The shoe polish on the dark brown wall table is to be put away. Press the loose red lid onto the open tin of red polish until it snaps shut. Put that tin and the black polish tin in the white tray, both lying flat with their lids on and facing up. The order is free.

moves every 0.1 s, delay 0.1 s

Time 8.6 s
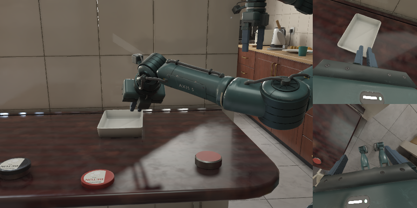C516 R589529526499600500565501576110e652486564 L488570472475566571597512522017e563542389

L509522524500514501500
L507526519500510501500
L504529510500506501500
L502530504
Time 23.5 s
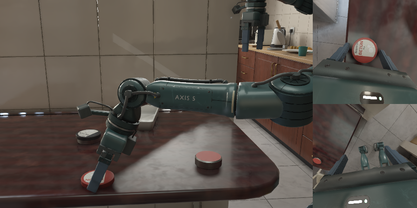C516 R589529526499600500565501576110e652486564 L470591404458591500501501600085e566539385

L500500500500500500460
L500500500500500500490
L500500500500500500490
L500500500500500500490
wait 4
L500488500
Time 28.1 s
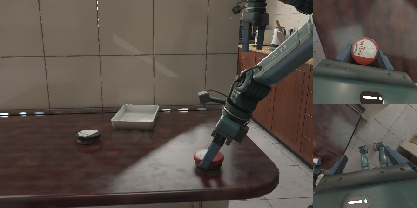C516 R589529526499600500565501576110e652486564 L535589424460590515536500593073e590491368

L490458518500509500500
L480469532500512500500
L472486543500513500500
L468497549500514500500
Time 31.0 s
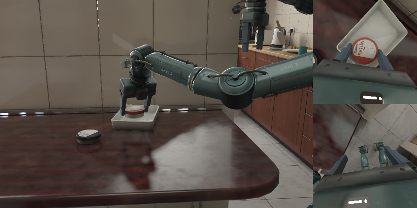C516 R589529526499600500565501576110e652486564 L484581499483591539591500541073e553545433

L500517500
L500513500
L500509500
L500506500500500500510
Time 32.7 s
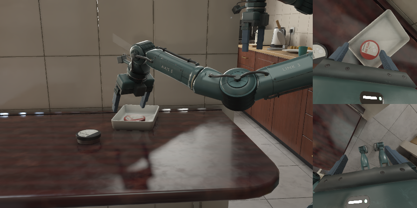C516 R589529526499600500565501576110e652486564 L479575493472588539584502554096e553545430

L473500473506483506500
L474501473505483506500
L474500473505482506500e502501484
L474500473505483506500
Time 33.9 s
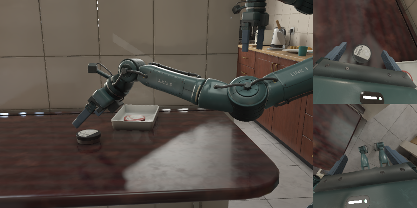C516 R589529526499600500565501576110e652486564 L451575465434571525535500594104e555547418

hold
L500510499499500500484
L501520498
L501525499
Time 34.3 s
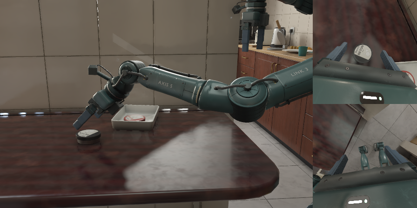C516 R589529526499600500565501576110e652486564 L452578464434571524535501594096e555548417

L500523500
L500518501
L500513500
hold
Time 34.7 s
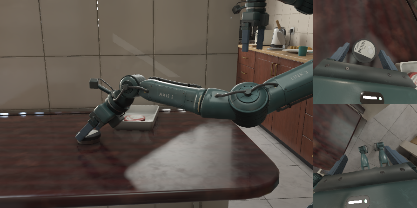C516 R589529526499600500565501576110e652486564 L452587464434571525535500594088e556551418

hold
hold
L500500500500501500460
L500500500500501500460
L500500500500500500460
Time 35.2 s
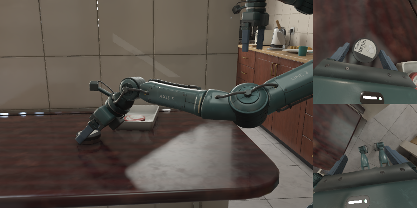C516 R589529526499600500565501576110e652486564 L452588464434571525536501593086e556552418

L500500500500499500460
L500500500500500500490
L500500500500500500490
L500500500500500500490
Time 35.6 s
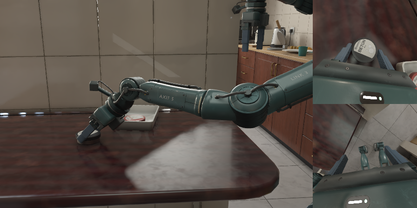C516 R589529526499600500565501576110e652486564 L452588464434571525536501593075e556552418

hold
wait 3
L500488500
L501476502500501500500
L507466511500505500500
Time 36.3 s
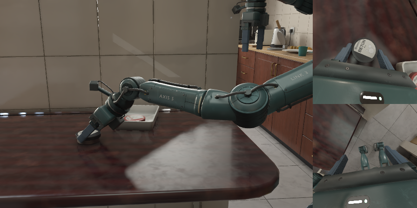C516 R589529526499600500565501576110e652486564 L452587464434571525536501593075e556551418

L514466523500510500500
L522476535500513500500
L527490544500514500500
L530499549500514499500
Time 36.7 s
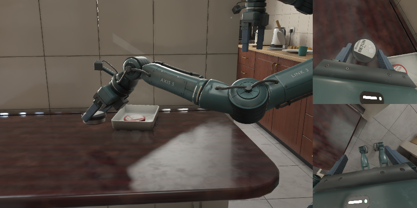C516 R589529526499600500565501576110e652486564 L459573475438571534549501587075e555549418

L530501550501514499500e501505509
L530500548501514500500
L530500548500514500500
L531500548500514500500
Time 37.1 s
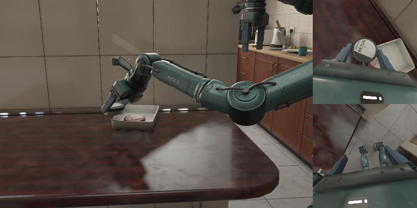C516 R589529526499600500565501576110e652486564 L471573495447571546565500576075e556552423

L530500546500514500500
L527501542500513500500
L523501536500511500500
L517500527501508500500
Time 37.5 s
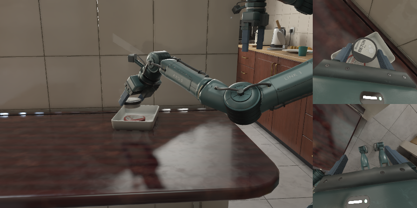C516 R589529526499600500565501576110e652486564 L483574514457571555579500562075e556553431

L512500519501506500500
L506500510
hold
L500499500
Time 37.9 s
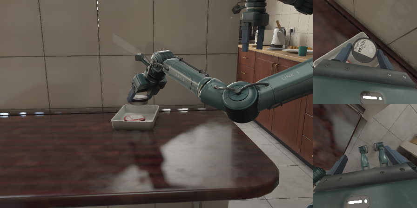C516 R589529526499600500565501576110e652486564 L487574521461571559583500556075e556554433

hold
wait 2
L500507499
L500515498
L500521499
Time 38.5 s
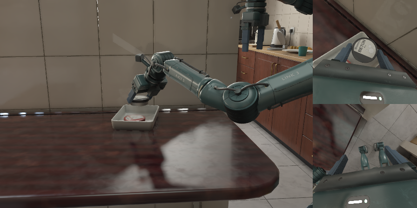C516 R589529526499600500565501576110e652486564 L487576521460571559583500556075e556554433

L500522500
L500520500
L500516500
L500511500
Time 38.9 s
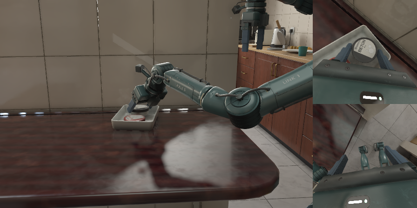C516 R589529526499600500565501576110e652486564 L487584521460571559583500556075e558557433

L500508500500500500510
L500504500500500500506
hold
L500500500
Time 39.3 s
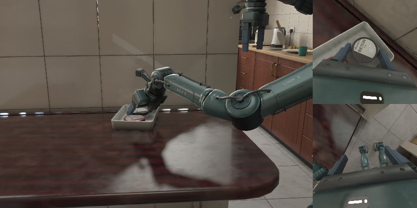C516 R589529526499600500565501576110e652486564 L487587521461571559583500556081e559559433

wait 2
L500490500
L500479500
L502467498
L507463496499500500519
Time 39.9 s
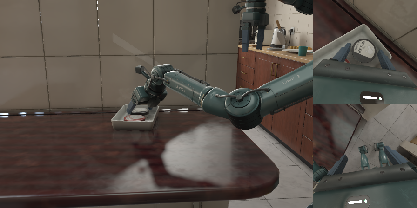C516 R589529526499600500565501576110e652486564 L487581521460571559583500556081e558556433

L515463490
L524469485e497493475
L527477482e499496472
L524483484
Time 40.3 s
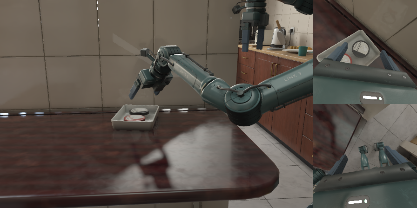C516 R589529525499600500565501576110e652486564 L495567516460571558583500556100e556553424

L519488488
L513492492
L507496496
hold
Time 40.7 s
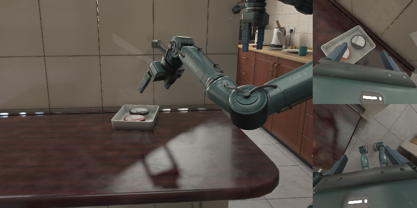C516 R589529526499600500565501576110e652486564 L502562511460571558583500556100e557553419

hold
hold
hold
hold
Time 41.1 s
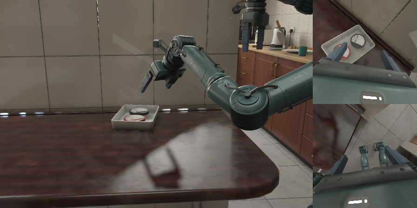C516 R589529526499600500565501576110e652486564 L502562511460571558583500556100e557553419

L500500500
hold
hold
hold
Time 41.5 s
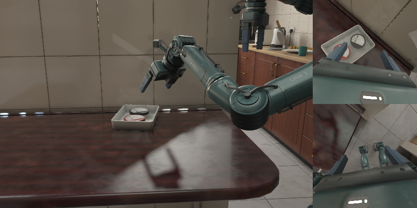C516 R589529526499600500565501576110e652486564 L502562511460571558583500556100e557553419

done
